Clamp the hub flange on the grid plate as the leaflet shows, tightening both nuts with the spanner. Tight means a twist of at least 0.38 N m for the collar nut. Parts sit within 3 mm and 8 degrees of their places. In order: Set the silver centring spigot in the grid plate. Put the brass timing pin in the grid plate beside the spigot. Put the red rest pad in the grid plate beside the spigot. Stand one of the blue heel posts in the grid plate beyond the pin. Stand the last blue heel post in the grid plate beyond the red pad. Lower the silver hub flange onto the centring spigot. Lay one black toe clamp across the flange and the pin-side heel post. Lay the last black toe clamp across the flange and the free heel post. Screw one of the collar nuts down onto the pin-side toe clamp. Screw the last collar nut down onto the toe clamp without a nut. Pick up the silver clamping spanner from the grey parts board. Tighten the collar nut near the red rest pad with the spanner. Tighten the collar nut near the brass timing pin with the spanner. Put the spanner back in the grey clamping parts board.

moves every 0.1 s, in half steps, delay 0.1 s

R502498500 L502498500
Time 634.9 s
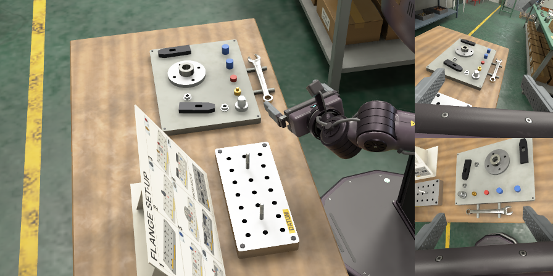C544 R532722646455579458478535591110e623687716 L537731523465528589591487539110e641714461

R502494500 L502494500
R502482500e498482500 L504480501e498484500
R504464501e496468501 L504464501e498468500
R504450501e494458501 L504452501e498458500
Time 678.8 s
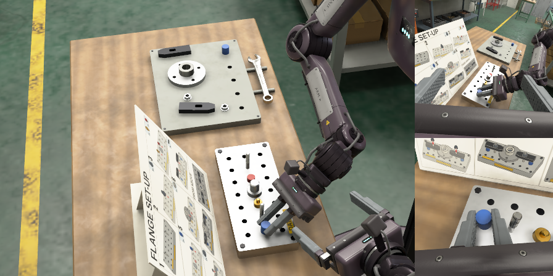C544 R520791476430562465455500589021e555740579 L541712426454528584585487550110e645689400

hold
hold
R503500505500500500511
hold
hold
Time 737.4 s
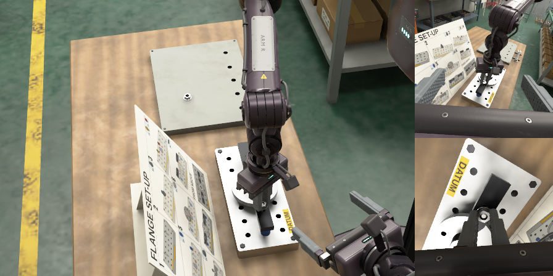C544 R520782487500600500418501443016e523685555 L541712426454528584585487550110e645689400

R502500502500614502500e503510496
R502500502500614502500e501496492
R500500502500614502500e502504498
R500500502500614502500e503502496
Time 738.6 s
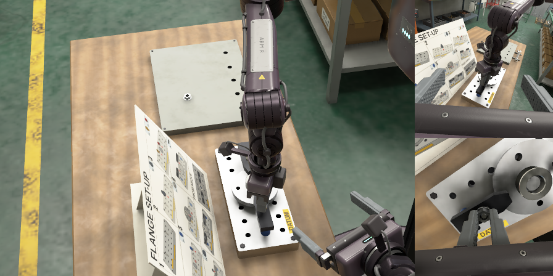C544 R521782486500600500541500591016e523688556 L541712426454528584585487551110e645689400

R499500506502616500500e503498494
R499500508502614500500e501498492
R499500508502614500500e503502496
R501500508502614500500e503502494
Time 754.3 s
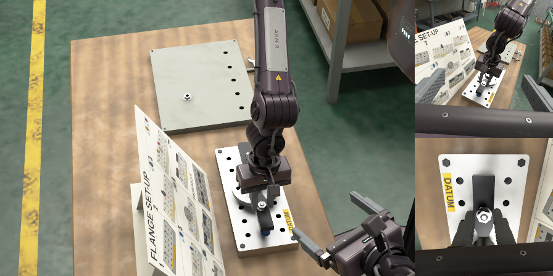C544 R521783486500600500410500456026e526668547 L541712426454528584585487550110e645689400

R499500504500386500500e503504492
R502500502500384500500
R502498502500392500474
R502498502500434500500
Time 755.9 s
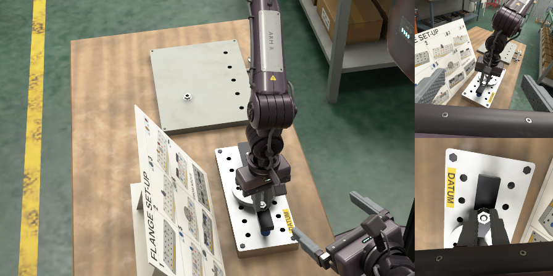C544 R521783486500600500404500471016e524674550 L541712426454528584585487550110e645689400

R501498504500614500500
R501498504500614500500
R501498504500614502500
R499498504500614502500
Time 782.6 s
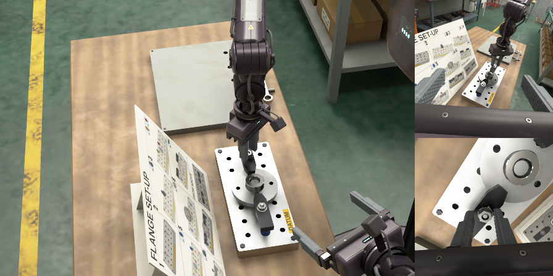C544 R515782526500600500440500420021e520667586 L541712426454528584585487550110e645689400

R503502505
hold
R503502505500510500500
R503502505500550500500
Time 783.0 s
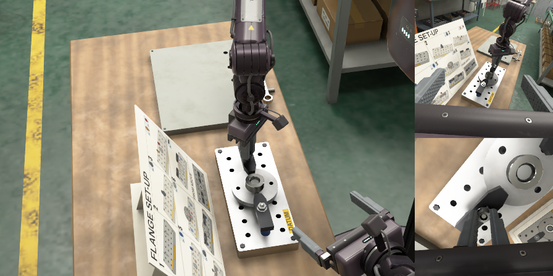C544 R514782526500600500444500417016e520667585 L541712426454528584585487550110e645689400

R503502505498592500500
R503502505498612500500
R503502505500618500500e498526510
R503502505500618500500 Le492504501
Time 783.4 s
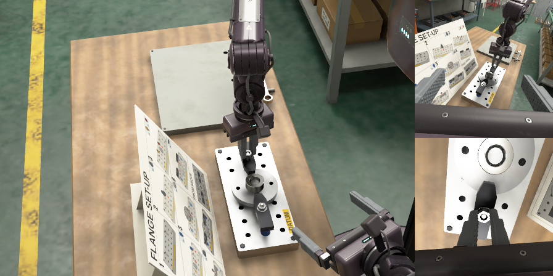C544 R515782526500600500405500468016e520671588 L541712426454528584585487550110e645689400

R503502505500618500500e500528510
R503502505500618500500
R503502505500616500500
R503502505500616500500
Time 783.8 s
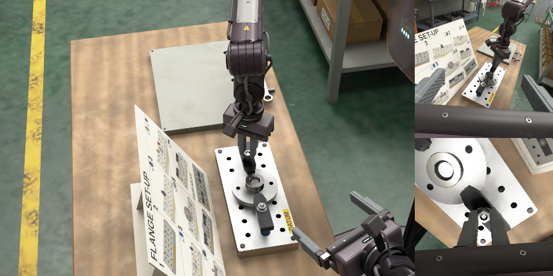C544 R515782526500600500421500562016e520678591 L541712426454528584585487550110e645690400

R503502505500618500500e502522502
R501502504500618500500
R501502504500616500500
R501502504500616502500
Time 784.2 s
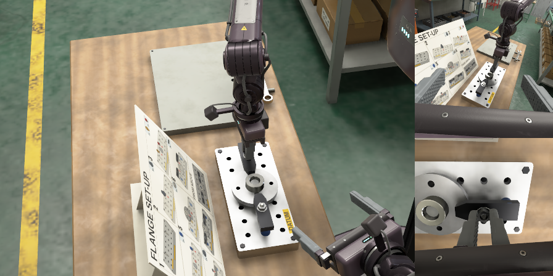C544 R515782526500600500497500600016e521683593 L541712426454528584585487550110e645689400

R501502504500618502500
R503502505500616500500e503520505
R503502505500616500500
R503502505500616500500e500506498
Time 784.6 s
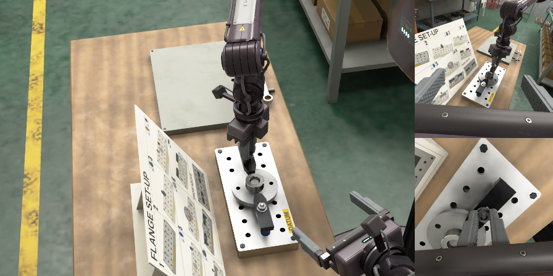C544 R515782526500600500575500566016e522687595 L541712426454528584585487550110e645690400

R503502505500616500500e499498496
R503502505500616500500
R503502505500616500500e499500496
R503502505500616500500
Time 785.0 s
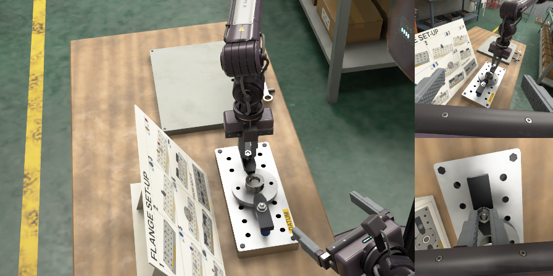C544 R515782526500600500599500485016e522687595 L541712426454528584585487550110e645690400

R503502505500616500500e500504498
R503502505500616500500e499496496
R503502505500608500510
R503502505500568500500
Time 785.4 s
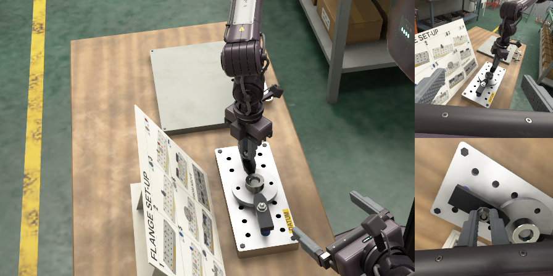C544 R514782526500600500554500416016e522688595 L541712426454528584585487550110e645689400

hold
hold
hold
hold
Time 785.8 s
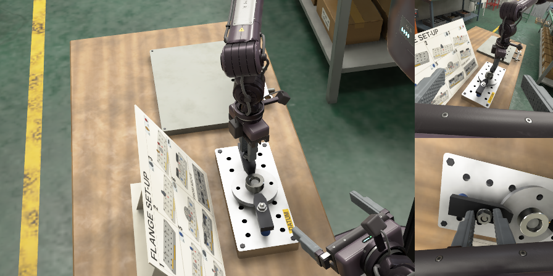C544 R515782526500600500545500411026e522689595 L541712426454528584585487550110e645689400

R502498502500492500500
R502498502500452500500
R502500502500410500500e495482491
R502500502500390500500
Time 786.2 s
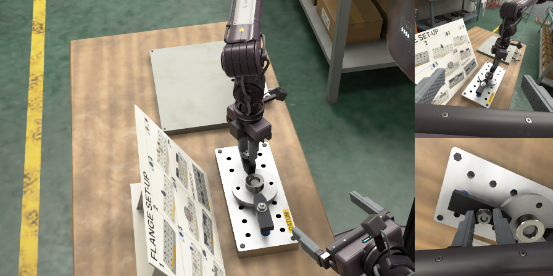C544 R515782526500600500573500432026e522687594 L541712426454528584585487550110e645689400

R500498502500386500500
R502498502500384500500e495478491
R502498502500386500500
R499498504500386500500
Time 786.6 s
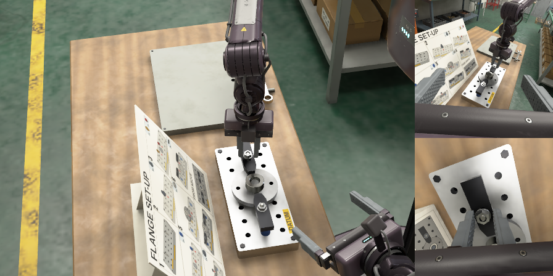C544 R515782526500600500599500513026e521682593 L541712426454528584585487550110e645689400

R501498504500386498500e496476487
R502500502500386498500
R502500502500386500500
R502498502498386500500e498478488
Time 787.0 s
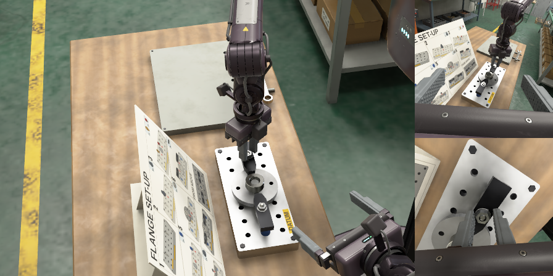C544 R515782526500600501554499584026e520677590 L541712426454528584585487550110e645690400

R502498502498386500500
R499498504500386500500e499474484
R499500504500384500500 Le494502499
R502498502500386500500
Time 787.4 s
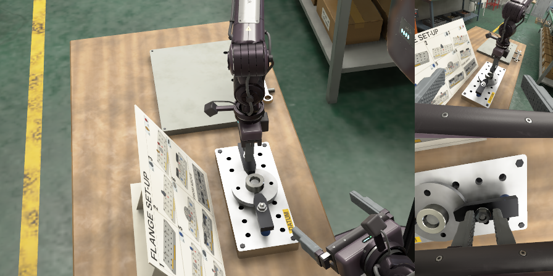C544 R515783526500600500481500598026e520673589 L541713426454528584585487550110e645690400

R502498500498386500500
R504500503498386500500e501496496
R500498502500386500500e498506498
R499500504500386500500e499502496
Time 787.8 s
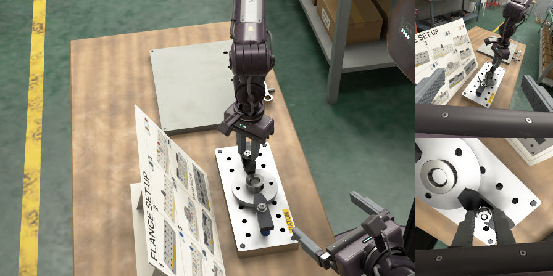C544 R515782526500600500408500539026e520669586 L541712426454528584585487550110e645689400

R501500504500386500500e500504500
R504500503500384500500
R502496500500386500500e499498494
R500498502500386500500
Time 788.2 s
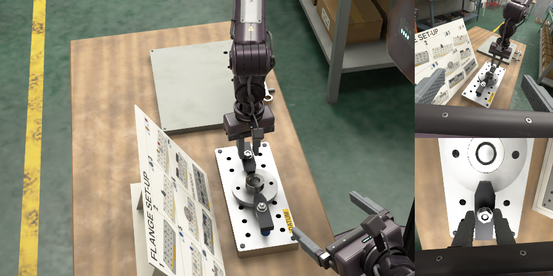C544 R515782526500600500407500464026e520668586 L541712426454528584585487550110e645690400

R501500504500394500474
R501500504500434500500
hold
R502498502500496498500
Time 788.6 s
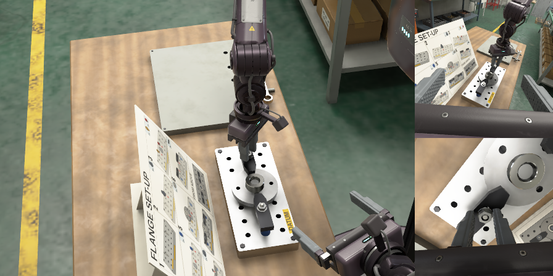C544 R515782526500600500445500417025e520666584 L541712426454528584585487550110e645689400

hold
R503500505500500500500
hold
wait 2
R503500505500550500500
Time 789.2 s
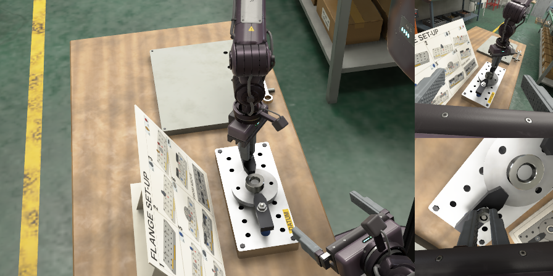C544 R515782526500600500446500416016e520666584 L541712426454528584585487550110e645689400

R503500505500598500500
R503500505500614500500
R503500505500616500500
R503500505500616500500
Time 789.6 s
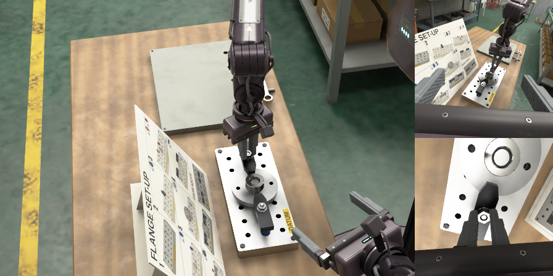C544 R515782526500600500409500459016e520670587 L541712426454528584585487550110e645689400

R503500505500616500500
R503500505500616500500
R503500505500616500500
R503500505500616502500e501522504
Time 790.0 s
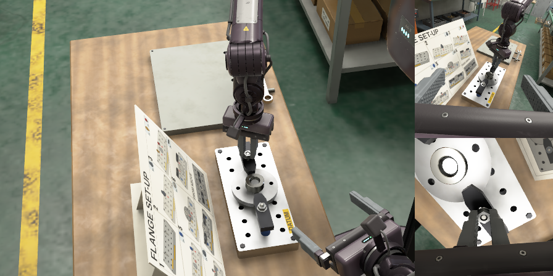C544 R515782526500600500415500553016e520678592 L541712426454528584585487550110e645689400

R503500505500616500500
R503500505500616500500
R503500505502616500500
R503500505500618500500e502518500
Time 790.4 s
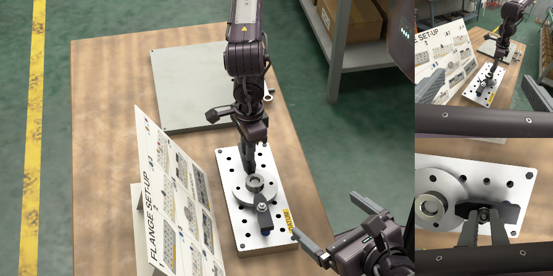C544 R515782526500600500486500599016e521683593 L541712426454528584585487550110e645689400

R503500505500618500500
R503500505500616500500
R503500505500614500500
R503500505500616498500e502516498
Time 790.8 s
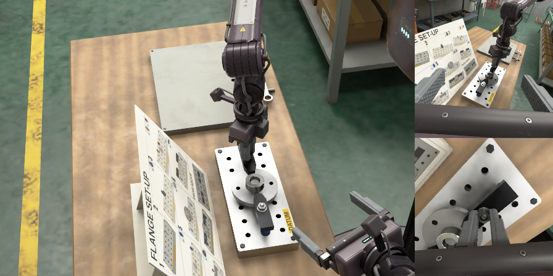C544 R515782526499600500567500574016e522687595 L541712426454528584585487550110e645689400

R503500505500616498500e499502494
R503500505500616500500
R503500505500616500500e499500496
R503500505500616498500e497492493
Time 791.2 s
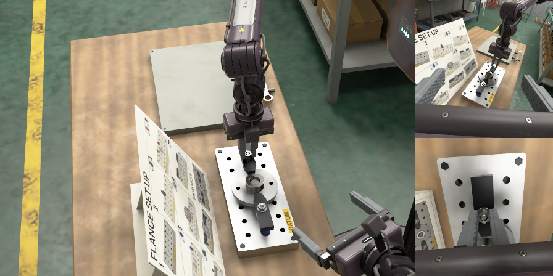C544 R515783526500600500600500496016e522688595 L541712426454528584585487550110e645689400

R503500505500616500500
R503500505500616500500e500504498
R503500505500608500510e499498496
R503500505500566500500
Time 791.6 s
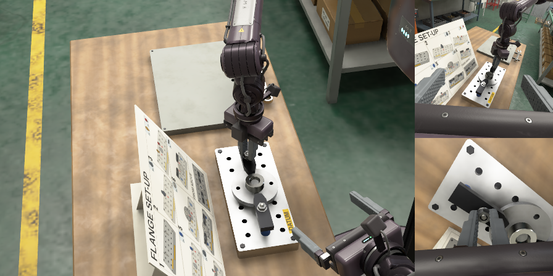C544 R514783526500600500569500428016e522688595 L541712426454528584585487550110e645689400

R503500505500524500500
hold
hold
R502498502498500500500
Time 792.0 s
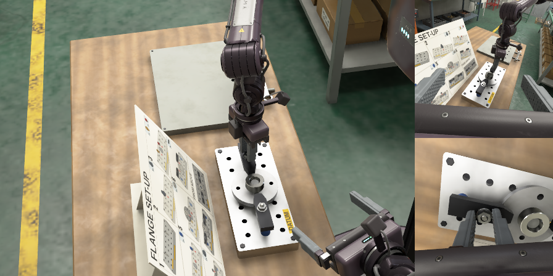C544 R515783526500600501545501411026e522688595 L541712426454528584585487550110e645689400

R500498502498492500500
R500498502500452500500
R502500502500408500500
R502498502500390500500e494478487
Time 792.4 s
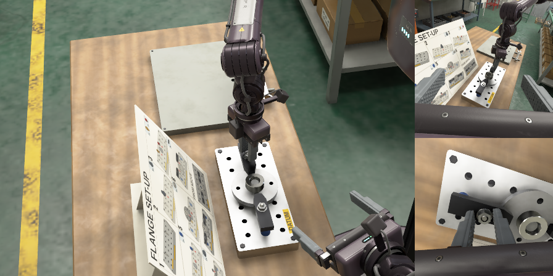C544 R515783526500600500566500425026e522687595 L541712426454528584585487550110e645689400

R502498502500386500500
R502498502500386500500
R501500504500386500500e496480487
R499498504500386500500
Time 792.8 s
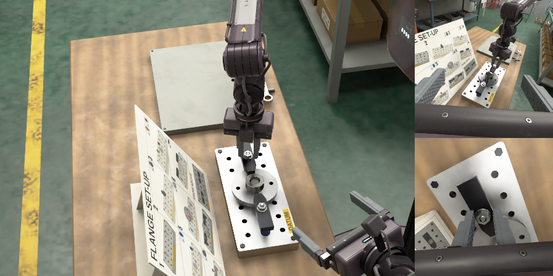C544 R515783526500600500600500491026e521683593 L541712426454528584585487550110e645689400

R500498502500386500500
R502500502500384500500e496476485
R502498502500384500500
R502498502500386500500
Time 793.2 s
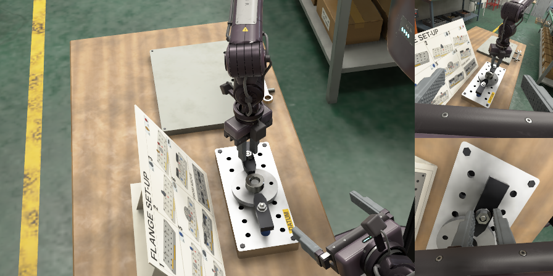C544 R515783526500600500562500578026e520677590 L541713426454528584585487550110e645690400

R502498502500386500500e498476486
R502500502500386500500 Le492502501
R500498502500386500500
R500498502498386500500e500494498
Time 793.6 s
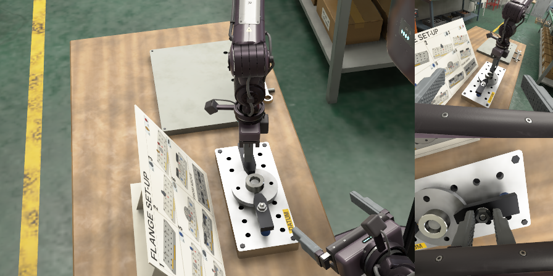C544 R515783526500600501491499600026e520672588 L541712426454528584585487550110e645690400

R501500504500386498500 Le492504499
R501498504500386500500e500504500
R502498502498386500500e499512504 Le494496499
R503502505500386498500e498508498
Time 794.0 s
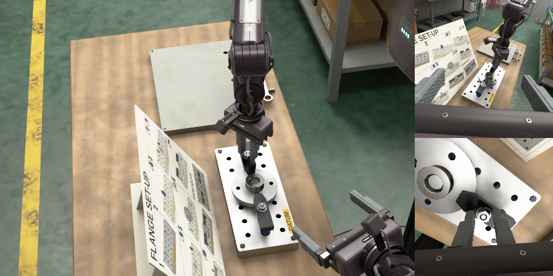C544 R515783526500600500412500548026e520671588 L541713426454528584585487550110e645690400

R500498502500386500500 Le492500501
R502500502500386500500
R502498502500386500500e501492494
R502496502498386500500 Le494500499
